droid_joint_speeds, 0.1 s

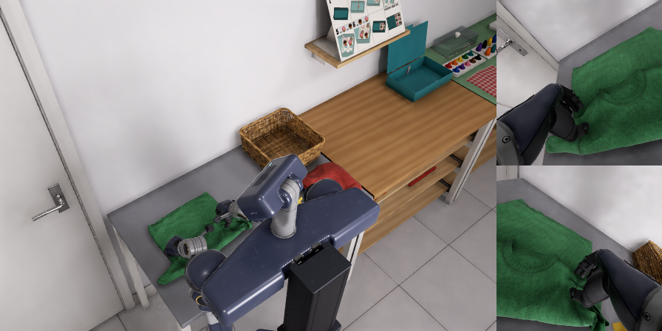R joints 43 16 -74 101 -6 -71 41, 482 -91 846, 5 8 -100, 99 -9 5, 29, tips 15 25 124, 21 69 125, 4 69 125, -13 70 121, -27 71 110. L joints 50 -2 -68 108 -19 -70 33, 452 125 846, 7 -7 -100, -97 -25 -5, 30, tips 15 -24 124, 21 -69 125, 4 -69 126, -13 -70 122, -28 -72 110. Torso joints 619. Base. Camera -496 506 2389, 55 -41 -73, -60 -80 0

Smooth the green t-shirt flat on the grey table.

[-0.03, 0.01, 0.01, -0.02, -0.04, -0.02, 0.04, 0.69, 0.000, 0.000, 0.000, 0.000, 0.000, 0.000, 0.000, 0.000, 0.000, 0.000, 0.000, 0.000, 0.000, 0.000, 0.000, -0.03, 0.04, -0.04, -0.03, -0.06, -0.06, 0.13, 0.69, 0.000, 0.000, 0.000, 0.000, 0.000, 0.000, 0.000, 0.000, 0.000, 0.000, 0.000, 0.000, 0.000, 0.000, 0.000, 0.000, 0.000, 0.000, 0.00]
